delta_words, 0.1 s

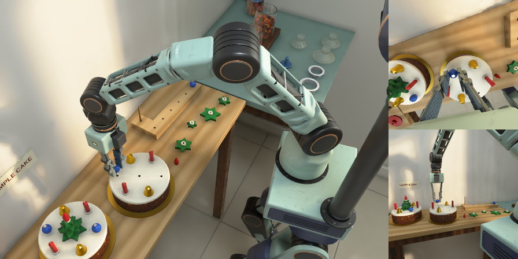R -223 903 643, -1 100 -1, 52 1 85, 25. Camera 1018, 1 75 66, 100 -1 0

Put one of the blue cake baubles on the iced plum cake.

R down 1 close 2
